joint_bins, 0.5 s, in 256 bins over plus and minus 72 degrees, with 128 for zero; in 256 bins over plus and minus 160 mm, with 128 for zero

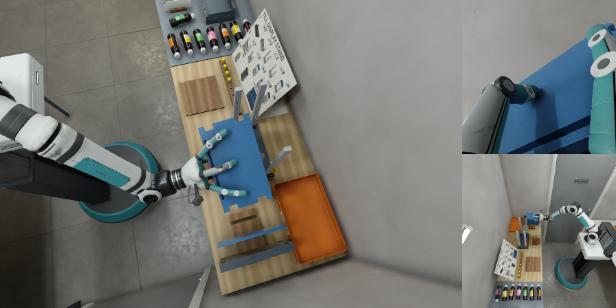R joints 40 51 93 -45 -70 -132, 747 -360 401, 99 3 11, 9 40 -91, 7, tips 0 -12 143, 89 -29 145, 6 9 143, -7 10 144, -89 -29 145. Torso joints 838. Base. Camera 677 -525 1026, 11 29 -95, 96 -26 3

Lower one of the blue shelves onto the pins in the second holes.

108 126 120 140 151 97 0 127 129 127 128 128 128 129 128 128 128 128 128 128 128 128 128 128 128 128
